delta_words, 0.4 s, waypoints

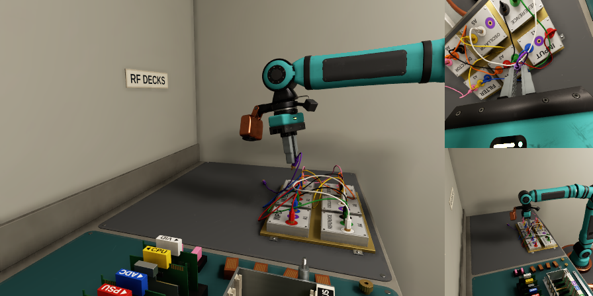R 188 180 753, 14 98 -15, -67 -1 -74, 11. Base. Camera 342, 0 19 98, 100 1 0

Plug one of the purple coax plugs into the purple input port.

R left 30 down 20 near 52 tipnear 3 ccw 13 tipright 6 close 10 B499500500
